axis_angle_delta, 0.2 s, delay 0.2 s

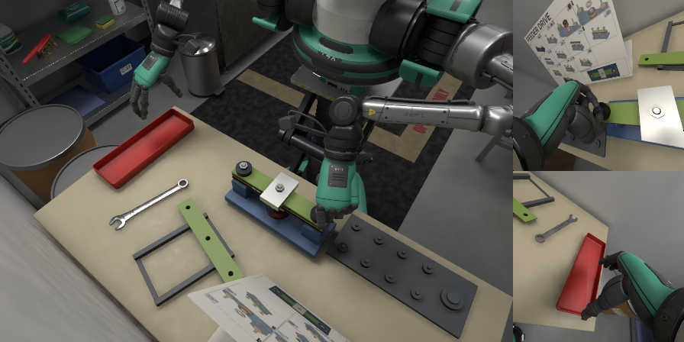R 404 -341 956, 0 1 -100, 98 -19 0, 96, tips 15 -12 123, 21 106 124, 4 106 125, -13 107 122, -28 104 102. L 443 179 953, -1 -1 -100, -88 -48 1, 4, tips 18 -33 106, 18 -59 108, 6 -45 63, -10 -43 55, -22 -42 51. Base. Camera 772 282 1542, -46 -38 -80, -60 80 -3

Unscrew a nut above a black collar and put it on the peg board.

right position: 0.0 0.0 0.0; rotation: 0.86 0.47 0.21 0.1
left position: -0.1 -0.1 0.1; rotation: 0.02 0.00 1.00 44.7; gripper: 0.0; thumb: 0.1 -1.2 -0.6; index: 0.3 1.3 -0.8; middle: 0.0 0.0 0.0; ring: 0.0 0.0 0.0; little: 0.0 0.0 0.0
base: 0.0 0.0 0.0
